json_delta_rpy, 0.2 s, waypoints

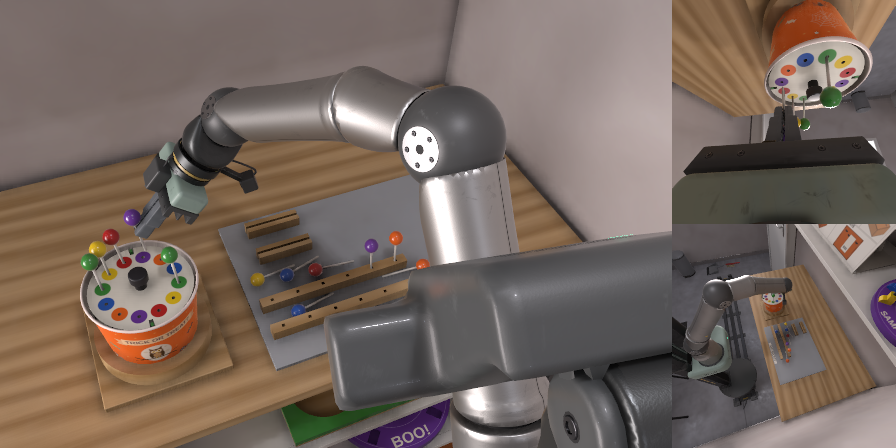R 588 266 211, 6 64 -77, -100 9 0, 3. Camera -118 286 944, 61 -28 -74, -39 -92 3

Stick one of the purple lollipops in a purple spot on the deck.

{"arm": {"position": {"x": 2.4, "y": 5.5, "z": -12.0}, "rotation": {"roll": 1.4, "pitch": 0.1, "yaw": 0.2}, "grip": 0.00}}
